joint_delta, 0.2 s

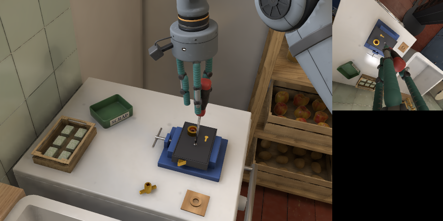R joints 47 -8 46 65 -31 91 37, 481 -402 200, -14 2 -99, -97 21 14, 37. Torso joints 840. Camera 395 221 714, 19 -73 -66, -96 -28 4

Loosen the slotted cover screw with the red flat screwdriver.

R500500501500501499501478
